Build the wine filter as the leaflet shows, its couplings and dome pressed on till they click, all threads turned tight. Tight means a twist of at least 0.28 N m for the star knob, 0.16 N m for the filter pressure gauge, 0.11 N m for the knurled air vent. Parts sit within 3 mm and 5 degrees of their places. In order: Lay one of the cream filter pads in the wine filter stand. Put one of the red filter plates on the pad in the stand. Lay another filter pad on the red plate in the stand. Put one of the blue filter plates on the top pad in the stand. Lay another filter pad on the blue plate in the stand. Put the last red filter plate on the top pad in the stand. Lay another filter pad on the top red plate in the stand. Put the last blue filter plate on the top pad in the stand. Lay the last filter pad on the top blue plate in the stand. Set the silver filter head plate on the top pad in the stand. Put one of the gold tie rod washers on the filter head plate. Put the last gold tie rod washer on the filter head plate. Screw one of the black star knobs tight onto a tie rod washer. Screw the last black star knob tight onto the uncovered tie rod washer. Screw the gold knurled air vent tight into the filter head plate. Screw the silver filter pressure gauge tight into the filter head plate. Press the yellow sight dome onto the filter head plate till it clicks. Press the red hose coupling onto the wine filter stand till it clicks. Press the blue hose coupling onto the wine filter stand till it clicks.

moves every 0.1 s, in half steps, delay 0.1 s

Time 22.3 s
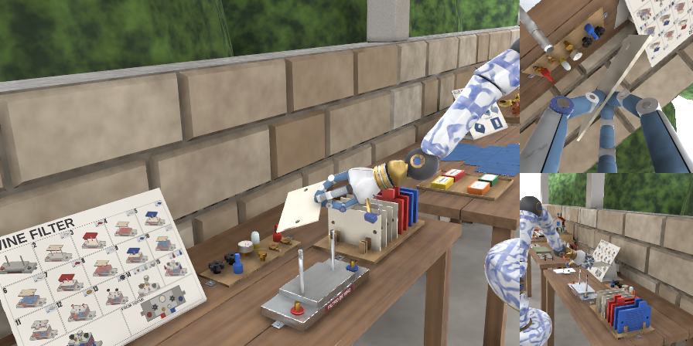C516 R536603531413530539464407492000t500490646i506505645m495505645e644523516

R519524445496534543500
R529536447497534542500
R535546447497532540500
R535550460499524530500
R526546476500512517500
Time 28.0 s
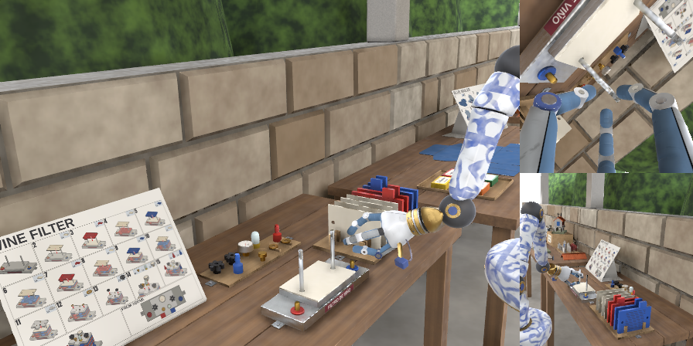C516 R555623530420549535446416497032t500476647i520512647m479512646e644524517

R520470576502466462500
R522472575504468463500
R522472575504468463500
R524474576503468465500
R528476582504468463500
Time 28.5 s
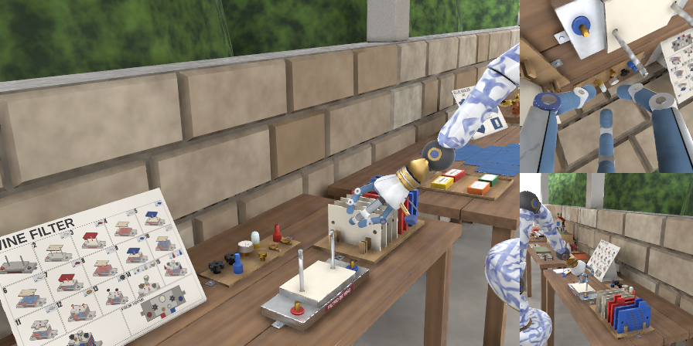C516 R560617547431570516428434478032t500476647i520512647m479512646e662516528

R535476587504468461500
R539474588503468458500
R544474590503468458500
R547478593503466458500
R551480595503466458500
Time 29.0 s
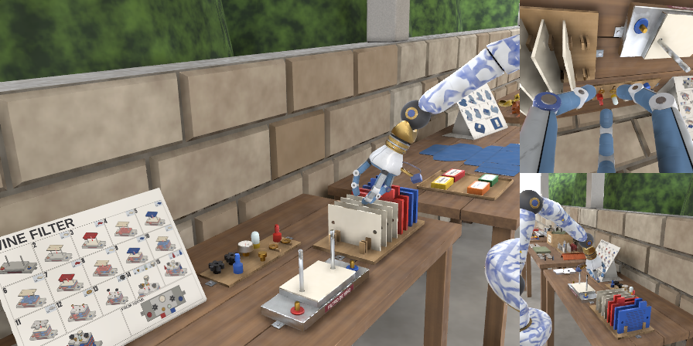C516 R572611570457590503420463452032t500476647i520512647m479512646e664517536

R556480595505466459500
R559480596505468459500e463518535
R563482597505468459500
R565488598506470464500
R567496597505476470500
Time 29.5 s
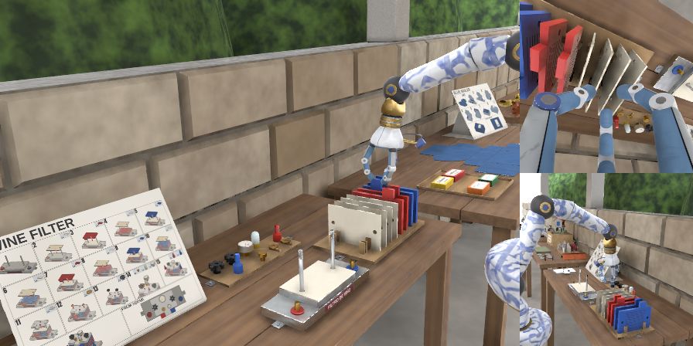C516 R590606597492600499432494427032t500476647i520512647m479512646e656521546

R561508586502484479500
R550520571501492487500
R528532543
R511538517
R501528503
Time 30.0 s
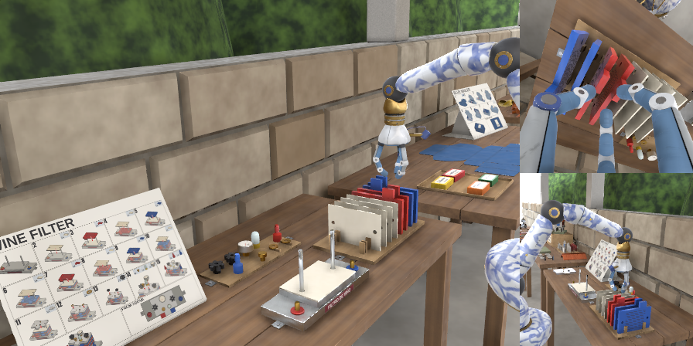C516 R599613610500600499436499424032t500476647i520512647m479512646e653525554

hold
R501502498
hold
R500502500
R497510501
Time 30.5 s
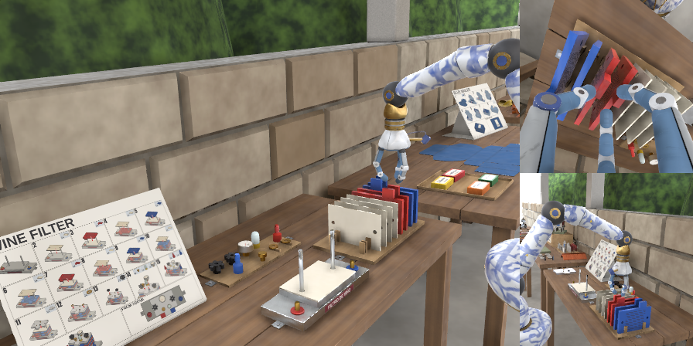C516 R599614610500600500435500424032t500476647i520512647m479512646e653525554

R497520503501498498500
R497530503
R499536502
R500530500502500501500
R500518500
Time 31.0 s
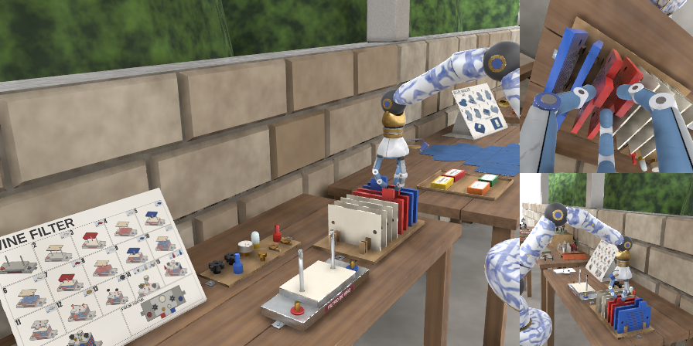C516 R599621611501600500436501423032t500476647i520512647m479512646e651527556

R500508500
hold
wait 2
Rt500505500i495497500m504498500
hold
Rt500505500i495497500m504498500
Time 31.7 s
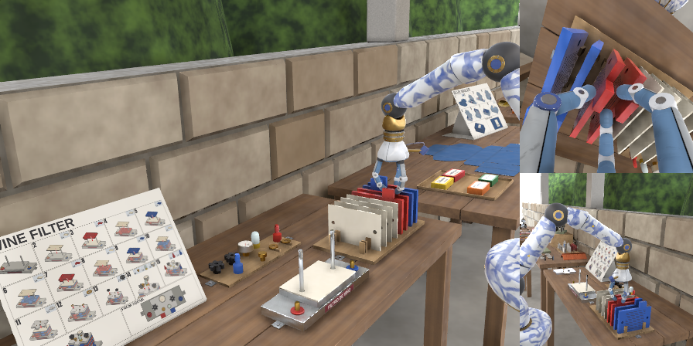C516 R599622611500600501436501423028t500478647i519511647m481511646e650527556

Rt500505500i495497500m504498500
Rt500505500i495497500m504498500
Ri495497499m504498500
Rt500500499i494496499m504497500
Ri494496499m499500500
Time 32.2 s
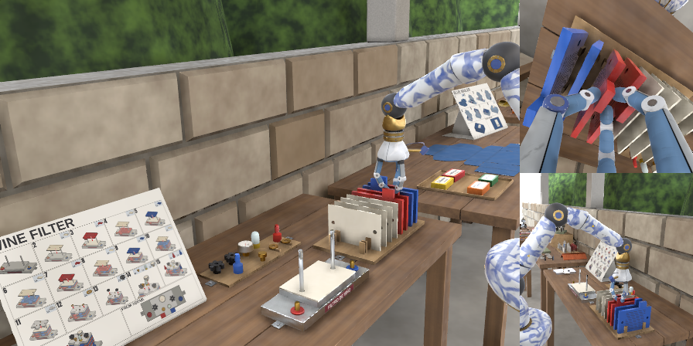C516 R599622611500600501436501423016t500483647i512508648m486509647e650527556

Rt500500499i494496499m499500500
Ri494496499
Ri494495499
Rt500509496i490492493m510494495
Rt500524487i473483477m528484480
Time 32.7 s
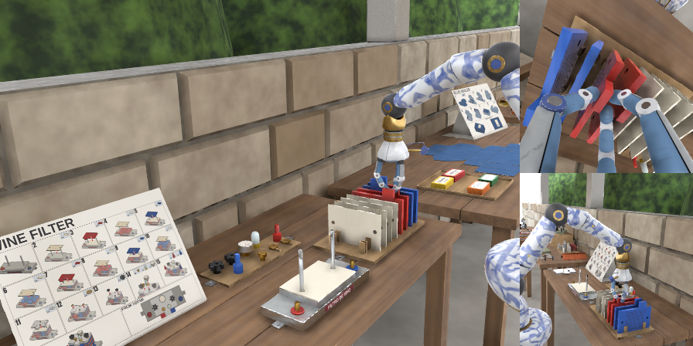C516 R599622611500600501436501423012t500481647i506506648m487508646e650527556

Rt500536474i463476456m539477461
R500488500t500538470i463475453m536478459
R501472498t500538471i464475454m535478460
R501446498t500536473i463475453
R502418501
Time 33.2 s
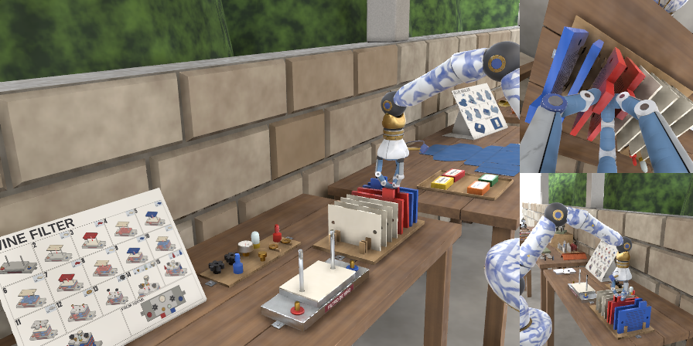C516 R599618610500600501436501423005t500485645i503506645m494506643e652526555

R500392500
R500378500
R498374499
R494380500500502500500
R471402491498504506500
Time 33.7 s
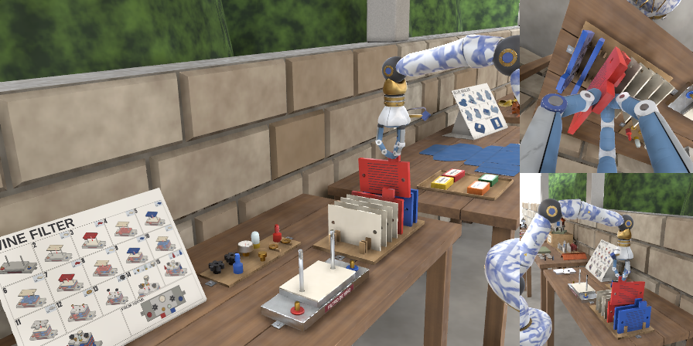C516 R598587610500600501436501423005t500485645i502506645m493506643e655523552

R440432479498508512500
R411464463496512520500
R399488450496518533500
R398504441494524543500
R405512435495528547500
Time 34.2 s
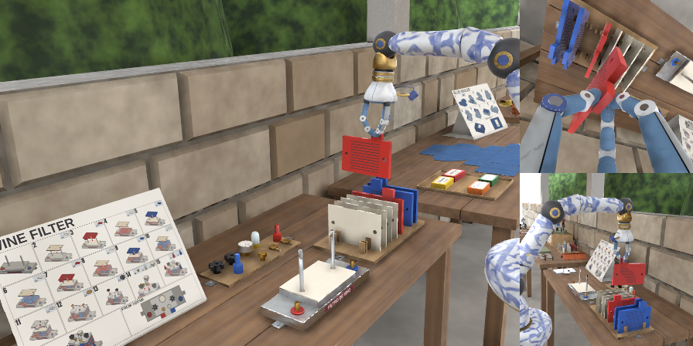C516 R579577602483598499429487431005t500485645i502506645m493506643e653523550

R412518429494528549500
R416522423496528550500
R425524417496528550500
R431524413494528549500
R440524412495528547500
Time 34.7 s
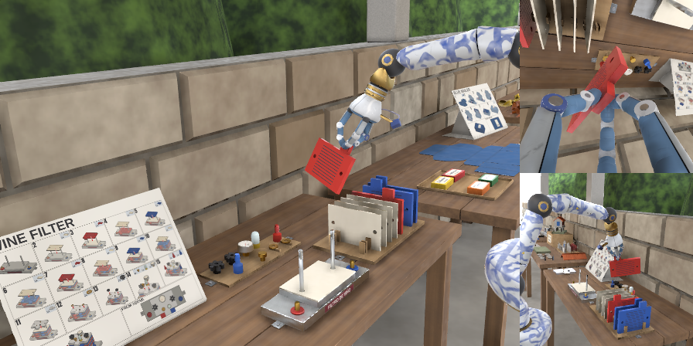C516 R556583582445583503427453451005t500485645i502506645m493506643e661518538

R447524411498528544500
R454524409499528542500
R459524411497526542500
R466522410497526540500
R472522412500526539500
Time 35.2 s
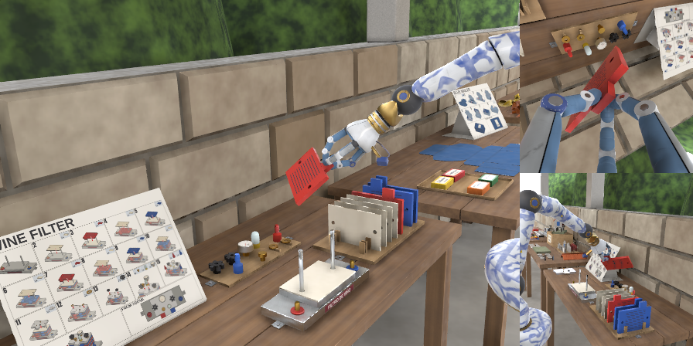C516 R543588560420558517440426470005t500485645i502506645m493506643e663516530

R475522409500526539500
R482524414498526538500
R485524413498526538500
R487522411501526537500
R492526411500528539500e415540460
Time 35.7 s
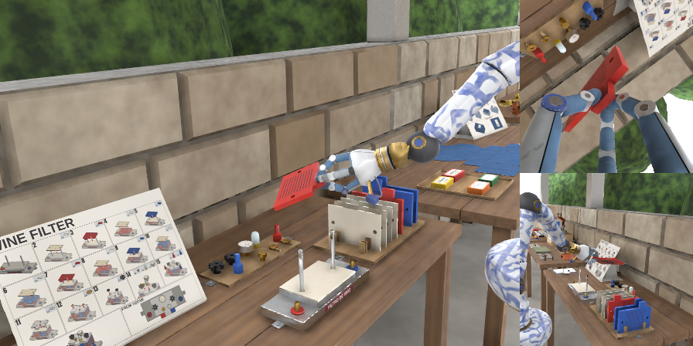C516 R536594536412528539463408484005t500485645i502506645m493505643e650520522

R495526408499530540500
R499532403499532542500
R504540390499532542500
R514552387501526537500
R523564395501518526500
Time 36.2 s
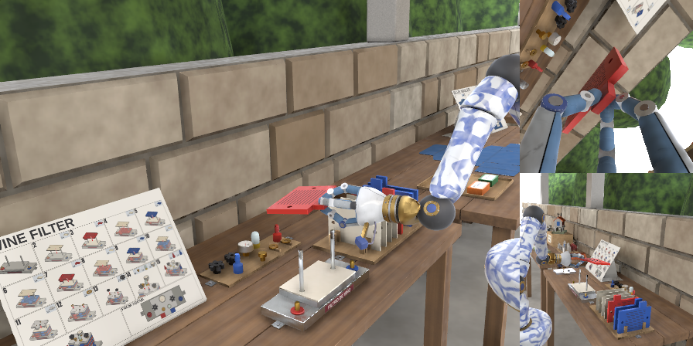C516 R537602513420503559490401492005t500485645i502506645m493505643e627539503

R523566423502512516500
R515564456
R507546483
R501522496
hold
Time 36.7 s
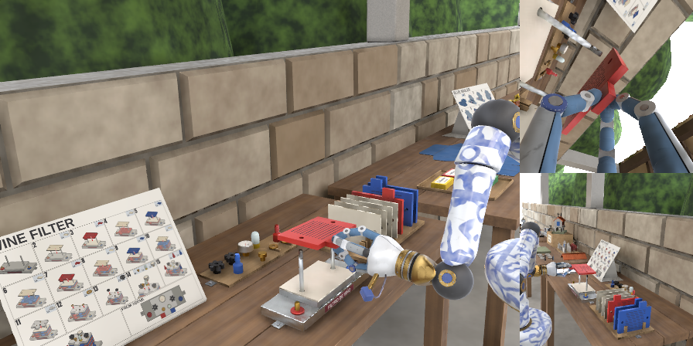C516 R541617499424495565499400491005t500485645i502506645m493505643e619553493

hold
hold
hold
R499502502504500500500
R499508502507500498500
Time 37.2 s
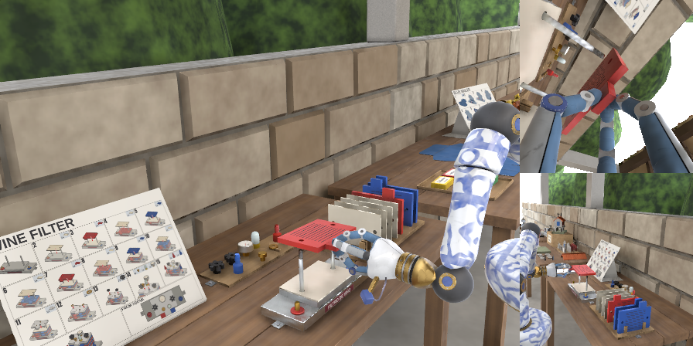C516 R541617499424494565499401489005t500485645i502506645m493505643e619553493

R499510502510500497500
R499508502510500497500
R499510502
R500512500503500499500
R500512500
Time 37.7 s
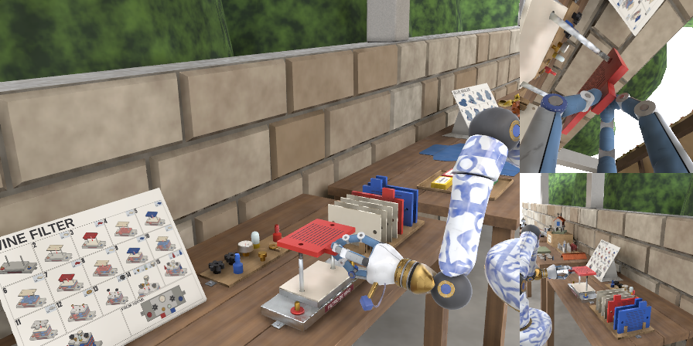C516 R541620499424493565497401485005t500485645i502506645m493505643e618556491

R500510500
R500506500
hold
hold
R500518500
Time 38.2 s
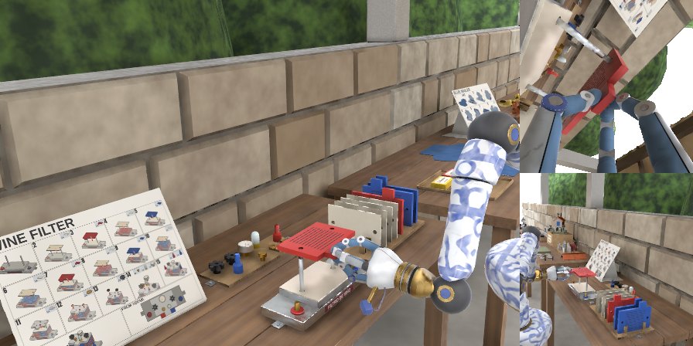C516 R541622499424493565497401485005t500485645i502506645m493505643e617557491

R500538500500500500500
R500556500499500497500
R500564500497500497500
R500570500497500497500
R500568500499500497500
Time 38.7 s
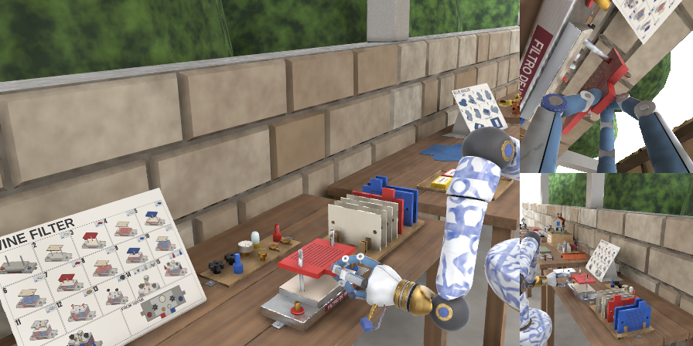C516 R540638499424496565494401487005t500485645i502506645m493505643e613567489

R500554500499500497500
R500536500
hold
R500504500
hold
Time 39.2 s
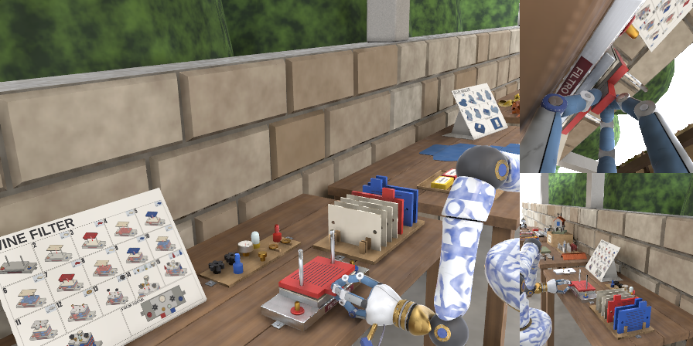C516 R540644499424497565493401488005t500485645i502507645m493506643e611573488

hold
R503500499t500520489i478484480m521487483
R505500498t500499500i499500500m501500500
R508500495i501500500m499500500
R513500490t500499500i501500500m499500500
R519502484t500499499i501500499
R528498479t500498499i501500499m499500499
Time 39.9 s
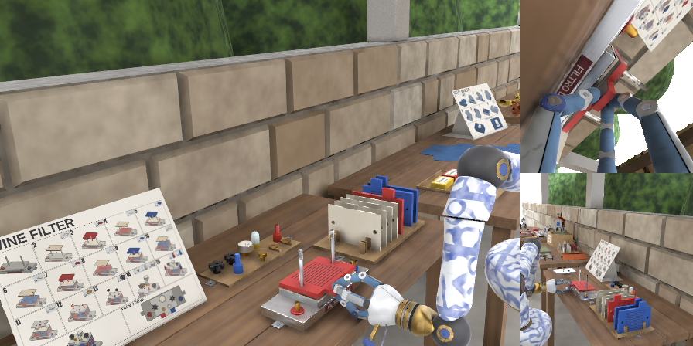C516 R543644497424497565494401487010t500483645i505509646m490507644e612573487

R537482476499498497500t500496499i502500498m498501499
R542460480500494494500t500495500i502501499
R534438507500486483500i505501500m497502501
R520428538500478472500t500499501i511503501m496502502
R508432561500470466500t500501502i510502502m495502503
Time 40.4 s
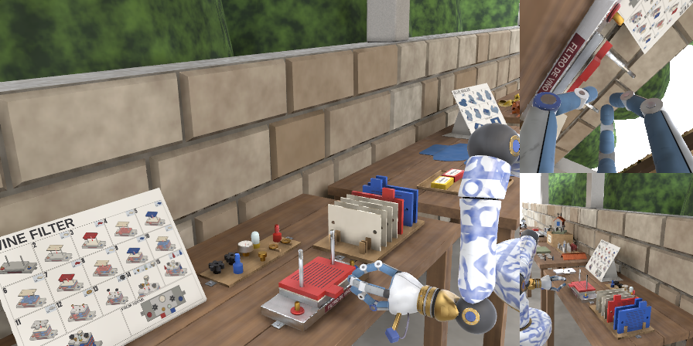C516 R550631499417509555481403486020t500478645i512510645m486509645e618555491

R503442570502468462500t500501501i508501501m495502502
R500452571500466461500i504500501
R500456573500466461500
R502460572500468461500
R503462570500470461500i501500500
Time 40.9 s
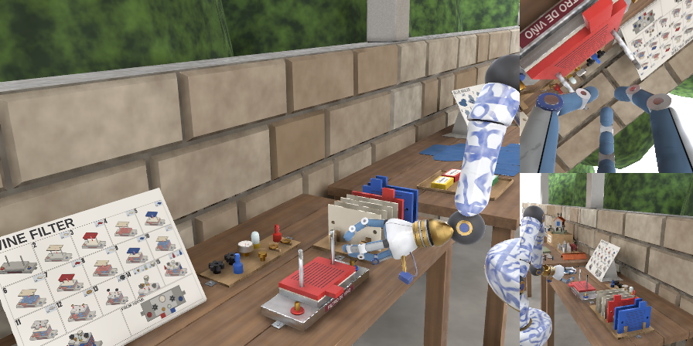C516 R550620516412538529455414475025t500479646i517510646m482511646e638527515

R504466566499472463500
R508470563500474466500
R508472561500476466500
R510472564501476464500
R513474567501476464500
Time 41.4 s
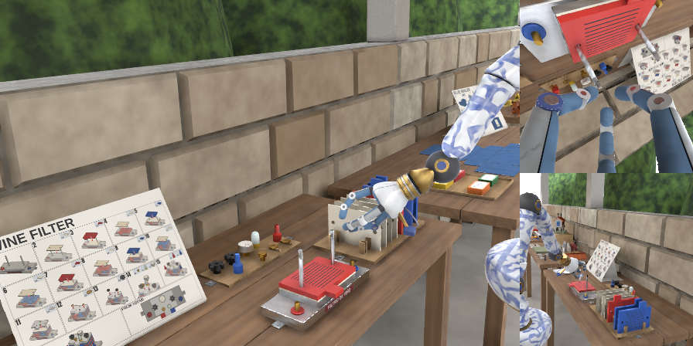C516 R552614530421561512440429464026t500479646i518510646m482511646e658517526

R514476568502476462500
R515480572503478460500
R517482573503476458500
R520484576504476457500e476508518
R519488578507474453500
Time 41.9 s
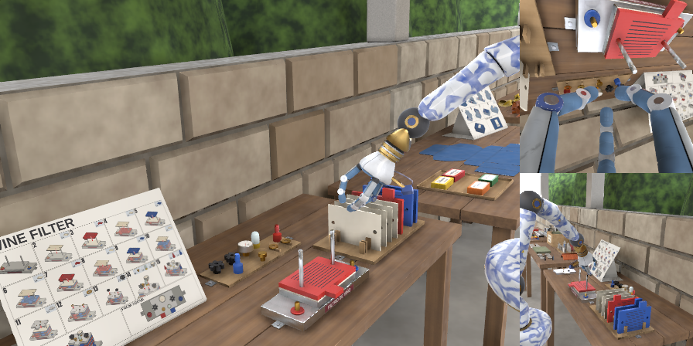C516 R557608551449586498428457446026t500479646i518510646m482511646e660517532

R517494577508474452500
R516502579508476452500
R515508579508476452500
R512514580509476454500
R507528586507480460500
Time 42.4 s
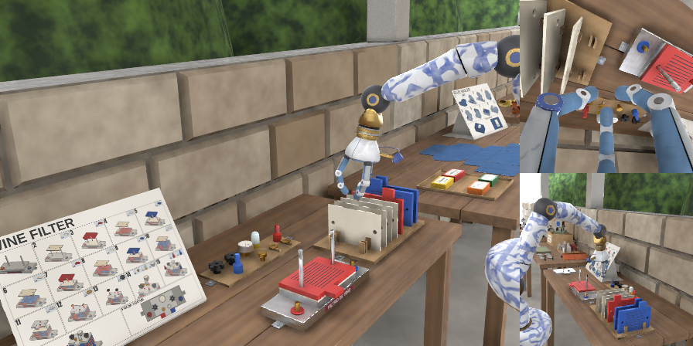C516 R562609570485599498431488429026t500479646i518510646m482511646e644525541

R503542585505484470500
R501550558503490482500
R500546528
R500528506
R499510502502500501500
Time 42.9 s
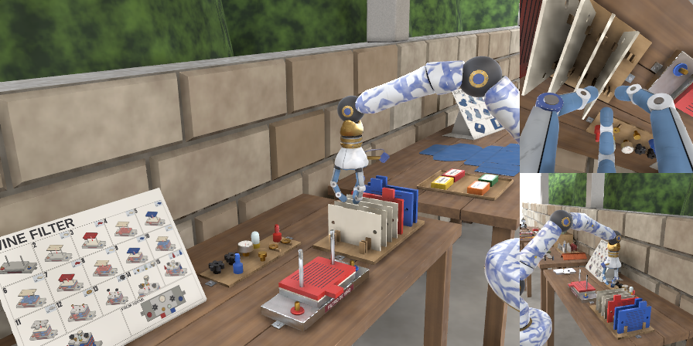C516 R563620582500600499436500423026t500479646i518510646m482511646e633534549

hold
hold
R503510497
R504522495
R504534495
